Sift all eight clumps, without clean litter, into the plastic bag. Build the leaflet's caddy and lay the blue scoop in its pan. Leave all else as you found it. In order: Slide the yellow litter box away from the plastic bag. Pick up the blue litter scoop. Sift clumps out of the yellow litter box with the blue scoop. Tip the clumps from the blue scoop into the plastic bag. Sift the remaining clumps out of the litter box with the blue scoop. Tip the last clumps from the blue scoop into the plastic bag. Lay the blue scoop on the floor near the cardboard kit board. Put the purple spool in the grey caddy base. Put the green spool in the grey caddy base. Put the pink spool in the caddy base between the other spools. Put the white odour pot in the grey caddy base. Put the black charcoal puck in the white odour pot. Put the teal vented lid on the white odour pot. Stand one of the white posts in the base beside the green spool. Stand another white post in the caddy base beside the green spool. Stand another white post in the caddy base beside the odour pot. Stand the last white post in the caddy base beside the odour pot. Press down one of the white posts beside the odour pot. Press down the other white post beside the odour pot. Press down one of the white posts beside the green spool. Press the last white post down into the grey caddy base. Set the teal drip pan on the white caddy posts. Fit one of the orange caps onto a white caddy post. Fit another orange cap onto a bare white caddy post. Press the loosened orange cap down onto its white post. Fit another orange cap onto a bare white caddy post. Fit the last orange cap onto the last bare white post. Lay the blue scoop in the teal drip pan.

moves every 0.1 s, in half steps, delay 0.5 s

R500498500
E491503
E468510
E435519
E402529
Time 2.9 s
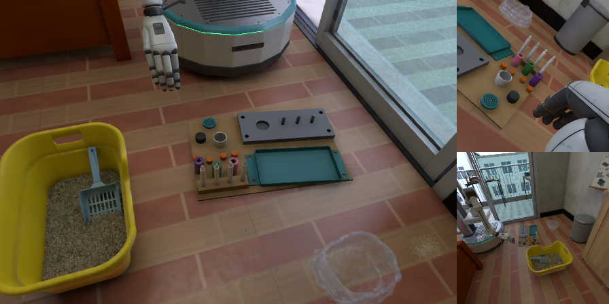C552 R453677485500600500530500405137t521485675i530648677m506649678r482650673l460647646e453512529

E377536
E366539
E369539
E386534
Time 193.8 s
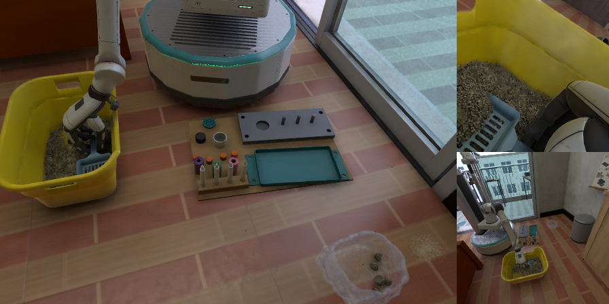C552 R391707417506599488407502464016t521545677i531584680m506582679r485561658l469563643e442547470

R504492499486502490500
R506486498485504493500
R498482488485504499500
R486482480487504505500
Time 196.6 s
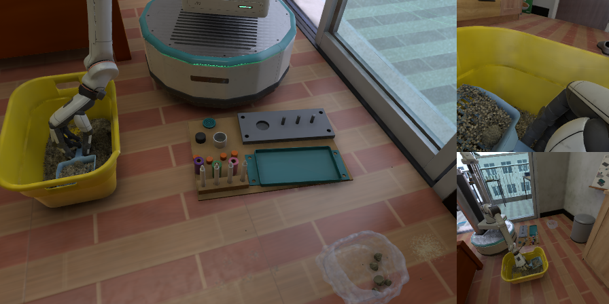C552 R383702407508591460406493466016t521546677i531583680m506583679r484564660l469563643e435552475

R489490515506500504500
R475482531511502507500
R457472546516504509500
R443468558523504511500
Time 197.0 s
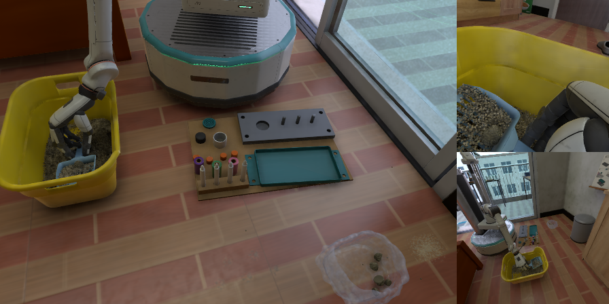C552 R383702407508591460406493466016t521546677i531583680m506583679r484564660l469563643e435552475

R440470557528502513500
R442474552532500511500
R450480542532498511500
R454484532533498513500
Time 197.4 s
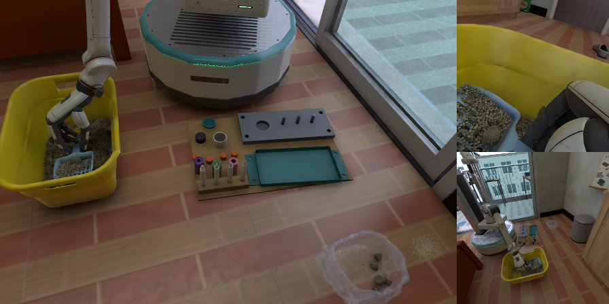C552 R380700412505594465406492466016t521546677i531583680m506583679r484564661l469563643e434549476

R471488513533498513500
R490490495531498514500
R501492480530498512500
R507492472529500510500
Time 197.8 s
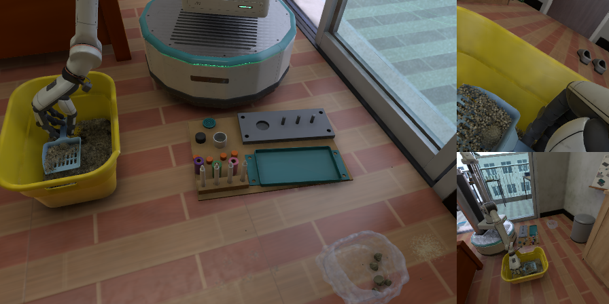C552 R365695426496599488407492465016t521546677i531583680m506583680r484564661l469563643e433542480

R509498467528500507500
R509510462527500503500
R509520462517500500500
R512524463504500499500
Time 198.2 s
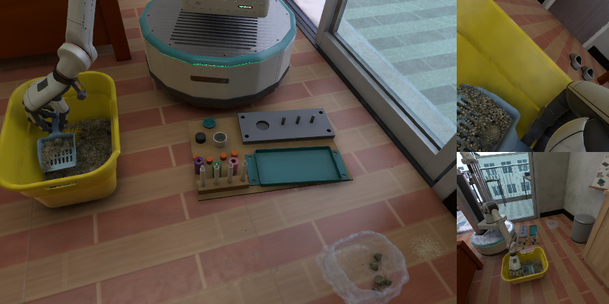C552 R361693428487599508408491462016t521546677i531583680m506583680r484564661l469563643e435543478

R512520470493500498500r501495496
R511518472486500497500r502490492
R509516478483500496500r502488491
R508516482486500497500r501495496
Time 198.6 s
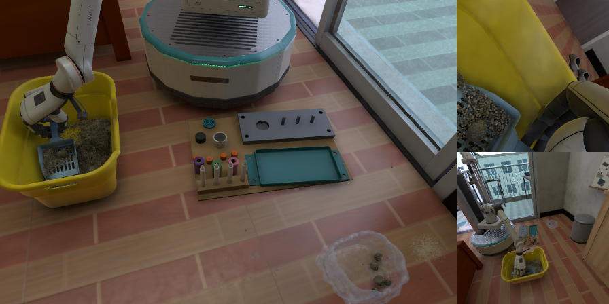C552 R362694421485595527408496461016t521546677i531583680m506583680r484564661l469563643e441549470

R506510487489500498500r500502502
Rr499505504
hold
hold
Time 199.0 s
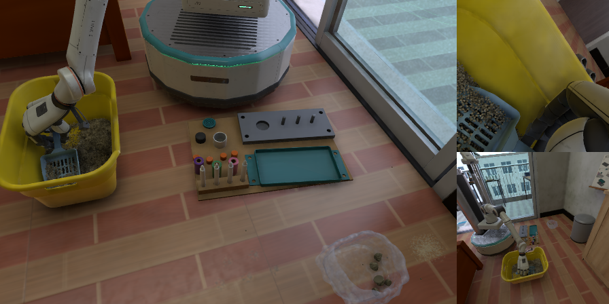C552 R365699414487597522408496462016t521546677i531583680m506582679r485558656l468563643e442555467

R500498500
hold
hold
R501504497496500500500
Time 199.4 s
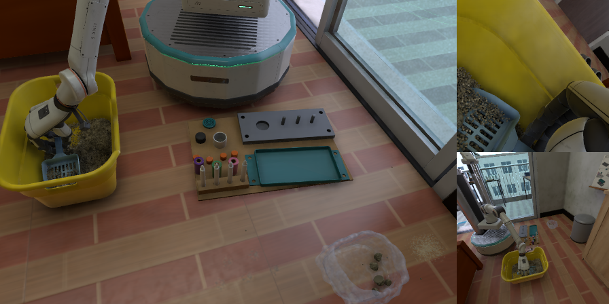C552 R366701412489598516408495462016t521546677i531583680m506582679r485558656l468563643e441557468

R504510492491502499500
R505514492489502498500
R505514490486500497500
R504514492486500497500
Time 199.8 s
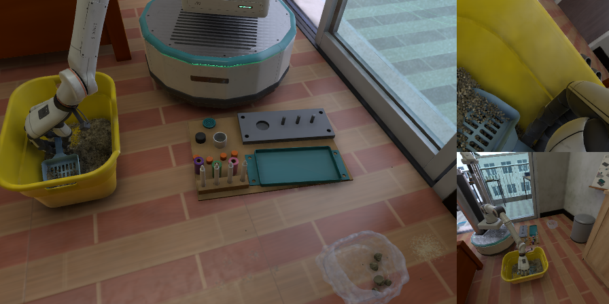C552 R366701412489598516408495462016t521546677i531583680m506582679r485559657l468563643e441557468

R504512494487502499500
R503506497487500500500
R500502500487498500500
R497498503485498501500
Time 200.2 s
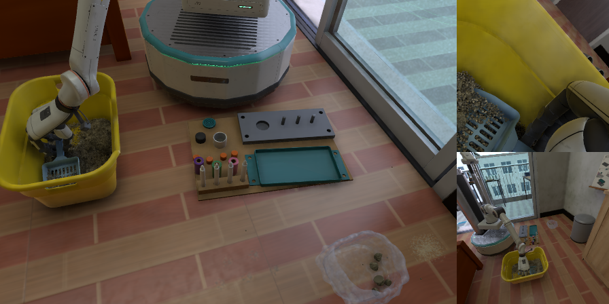C552 R366704410490599510407494463016t521546677i531583680m506582679r485559657l468563643e441558468

R497498503485500501500
R498498501485500501500
R498498501487498500500r500501501
R497500503485498501500r500502501
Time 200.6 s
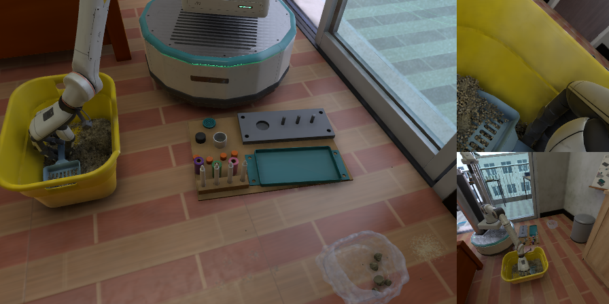C552 R367706409491600500407492464016t521546677i531584680m506582679r485559657l468563643e439559469

R497498503484500502500r500503502
R499498503483500500500r500504503
R500498500483500500500r500504504
R499500503482502498500r500505504
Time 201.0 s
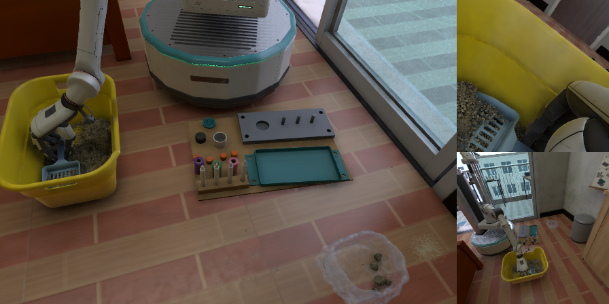C552 R367707409491599490408488463016t521545677i531583680m506582679r485559656l468563643e437558471

R499498503482502498500
R498498501482500498500
R502500499483500500500
R502496499482502498500
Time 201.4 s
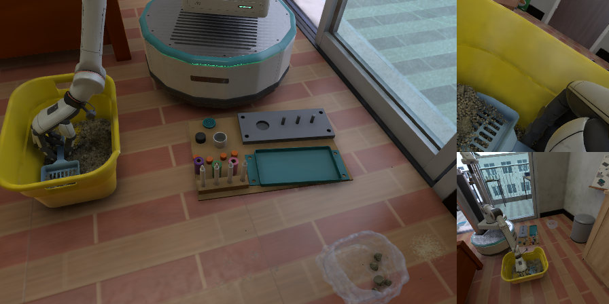C552 R366707409490597479408483465016t521546677i531583680m506582679r485559657l469563643e435559473

R503492497482500496500
R510484492485498495500
R522482492490498491500
R533478492496498491500
